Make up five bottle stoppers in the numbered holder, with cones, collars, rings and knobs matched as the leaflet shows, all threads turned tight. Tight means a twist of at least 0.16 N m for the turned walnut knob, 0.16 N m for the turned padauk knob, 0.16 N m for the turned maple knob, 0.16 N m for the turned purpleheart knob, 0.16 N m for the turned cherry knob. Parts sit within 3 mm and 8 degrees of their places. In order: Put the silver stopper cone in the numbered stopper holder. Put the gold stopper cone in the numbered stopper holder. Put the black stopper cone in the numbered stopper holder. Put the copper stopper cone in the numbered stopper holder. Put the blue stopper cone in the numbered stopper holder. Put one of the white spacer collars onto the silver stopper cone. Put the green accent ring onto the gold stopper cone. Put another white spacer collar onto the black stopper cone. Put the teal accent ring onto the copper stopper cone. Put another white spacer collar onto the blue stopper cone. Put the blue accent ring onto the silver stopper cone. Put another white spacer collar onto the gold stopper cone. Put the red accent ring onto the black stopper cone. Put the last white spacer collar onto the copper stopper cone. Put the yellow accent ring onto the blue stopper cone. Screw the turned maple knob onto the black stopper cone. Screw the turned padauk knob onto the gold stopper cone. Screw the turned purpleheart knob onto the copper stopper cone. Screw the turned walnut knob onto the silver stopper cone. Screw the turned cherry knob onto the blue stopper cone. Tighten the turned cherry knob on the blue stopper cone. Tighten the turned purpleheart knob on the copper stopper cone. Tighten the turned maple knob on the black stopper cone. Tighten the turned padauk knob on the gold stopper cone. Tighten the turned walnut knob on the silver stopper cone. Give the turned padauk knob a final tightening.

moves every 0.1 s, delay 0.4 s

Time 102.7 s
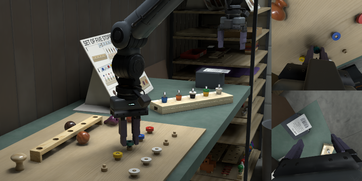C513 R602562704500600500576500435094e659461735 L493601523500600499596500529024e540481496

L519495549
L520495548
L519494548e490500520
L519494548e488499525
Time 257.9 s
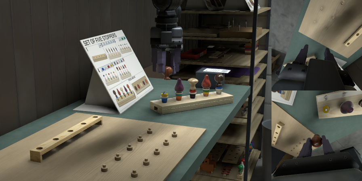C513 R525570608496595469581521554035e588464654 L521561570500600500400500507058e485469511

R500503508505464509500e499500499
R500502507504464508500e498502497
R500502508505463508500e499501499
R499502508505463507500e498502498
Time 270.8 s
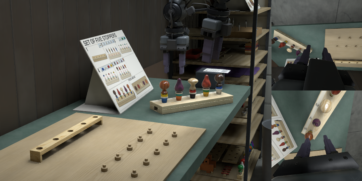C513 R533573625500600500597500474045e575466673 L557555579489598515444506418043e561462500

R497502501500447500500e500501497 L494511512515474498500
R496500501500447501500e500500499 L492509512515475497500
R497502501500447500500e500505499 L492510511516475496500
R496501501500447500500e499504501 L493510511516476496500
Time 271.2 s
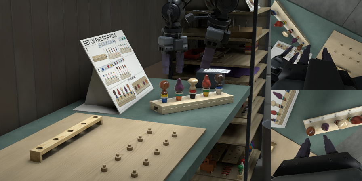C513 R531574625500600500585500552045e575463670 L553560584480594527481523404043e563470496

R497502501500447500500e500501497 L494511511517476495500
R497502502500447500500e499502500 L493510512518477495500
R497502501500447500500e500504499 L493510511518478494500
R497502501500448500500e499502499 L493510511519478493500
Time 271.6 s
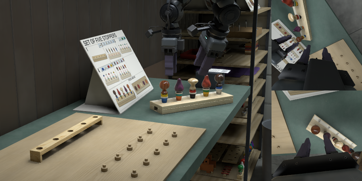C513 R529574626500600500520500598045e574463669 L550564590471588538520545413043e566478491

R496501501500448500500e499500498 L493510511519479492500
R496501502500447500500e499503500 L493510511520480492500
R496501502500447500500e499503500 L493509512520480491500
R497502501500447500500e499503499 L493510511521481490500
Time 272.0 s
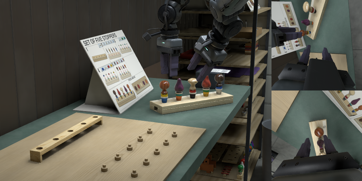C513 R528575626500600500442500581045e574465668 L547569595463579548552561440043e571487488

R497502501500447500500e500502498 L494510512521482490500
R497502501500448500500 L494509511521482490500
R497501501500450500500 L494509511522483489500
R497500500500457500500 L493509511523485489500
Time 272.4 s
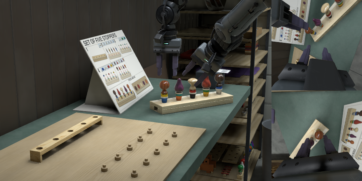C513 R526576627500600500401500514045e574466668 L544574599456569557574564480043e575496487

R498502501500465500500 L493510510523485488500
R499503500500476500500 L494510510523486487500e509521510
R499503500500486500500 L494510510523487487500e508520511
R499502500500493500500 L493510511522489488500e509521513
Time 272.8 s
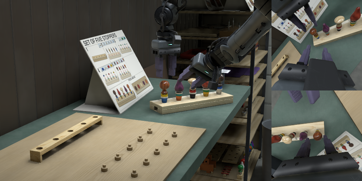C513 R525577627500600500420500439045e574464665 L541578605450557565584550521043e580507489

L493513511520491489500e509521515
L491518513512495493500
L489522515
L490520514
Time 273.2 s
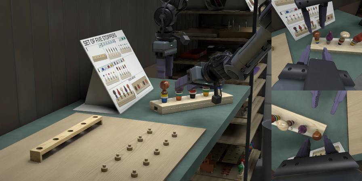C513 R524578627500600500450500414045e574462662 L538582609445543571583520552043e584516493

L493516509
L497509504
hold
hold
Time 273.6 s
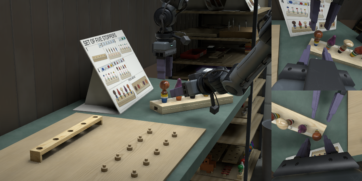C513 R524578627500600500452500413045e574462662 L534590615443536574579499561043e586524501

hold
R500506500
R500512500499500499500
R500516499
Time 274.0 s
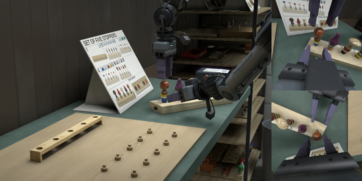C513 R524578627500600500451500413045e574462662 L532594618443536574579500561043e586527505

R499516500500500500460
R500515500500500501460
R500511500500500501460
R500506500
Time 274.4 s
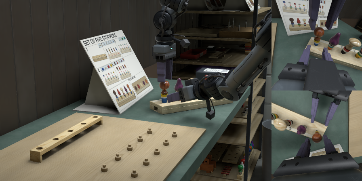C513 R524581627501600500451500413045e574464661 L532594618443536574579500561043e586527505

hold
R500500500500500500490
R500500500500500500490
R500500500500500500490
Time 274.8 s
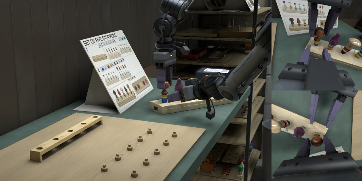C513 R524587627500600500451500413040e574469660 L532594618443536574579500561043e586527505

R500500500500500500490
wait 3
R500502500500523500500
R500503500500546500500
R500503500500553500500
R500503500500554500500
R500503500500555500500
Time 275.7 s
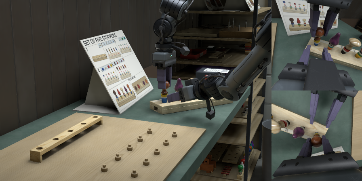C513 R524587627500600500447500415036e574469660 L532594618443536574579500561043e586527505

R500503500500555500500
R500503500500554500500
R500503500500555500500
R500503500500555501500
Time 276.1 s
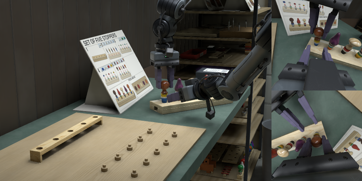C513 R524587627501600500402501480036e574475663 L532594618443536574579500561043e586527505

R500503500500554501500
R500503501500555500500
R500503501500555500500
R500503500500554500500
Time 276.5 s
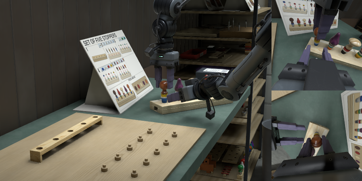C513 R524587627501600500419501559036e575482666 L532594618443536574579500561043e586527505

R500503500500554500500
R500503500500555500500
R501503500500555499500
R501503500500555499500
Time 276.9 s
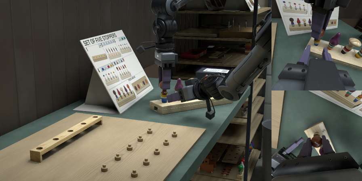C513 R524587627500600500489500599036e577488668 L532594618443536574579500561043e586527505

R501503500500554500500
R501503500500554500500
R500503500500555500500
R500503500500555500500
